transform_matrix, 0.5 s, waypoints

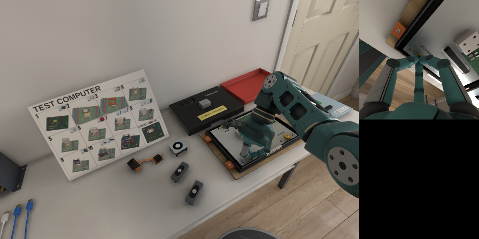R 281 153 50, 1 0 -100, 88 -48 1, 2, tips 0 -11 152, 7 4 151, -8 4 151. Base. Camera -114 183 559, 65 36 -67, 37 -92 -13
matrix: 0.484 0.875 0.012 0.281 0.875 -0.484 0.000 0.153 0.005 0.011 -1.000 0.050; gripper: 0.002; thumb: 0.000 -0.011 0.152; index: 0.007 0.004 0.151; middle: -0.008 0.004 0.151
base: 0.000 0.000 0.000

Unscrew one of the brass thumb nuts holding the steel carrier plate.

matrix: 0.458 0.889 -0.001 0.279 0.889 -0.458 -0.001 0.153 -0.001 -0.001 -1.000 0.049; gripper: 0.021; thumb: 0.000 -0.018 0.152; index: 0.020 0.011 0.154; middle: -0.019 0.011 0.154
